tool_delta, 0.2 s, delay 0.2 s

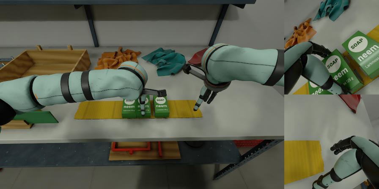R 215 351 308, -19 97 -16, 73 24 64, 76, tips 13 -6 105, 18 83 105, 3 83 106. L 3 369 329, 14 99 -4, 3 -4 -100, 81, tips 12 14 102, 18 -86 105, 3 -86 106. Base. Head 0 26. Camera 404, 0 70 71, 100 0 0

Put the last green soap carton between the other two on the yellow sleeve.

R500500500500500500499t500500500i500500500m500500500 L496501477500500497500t500508496i500490495m500490495 B500500500
